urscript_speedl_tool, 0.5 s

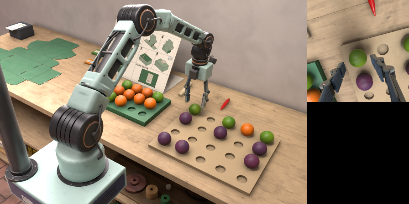R 185 758 1127, -1 100 -1, 82 0 -58, 67. Base. Camera 842, 0 56 83, 100 0 0

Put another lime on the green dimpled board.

speedl(in_tool([0.001, -0.002, 0.069, 0.01, 0.02, 0.00]), a=5)
rq_move(145)
set_base([0.000, 0.000, 0.000])
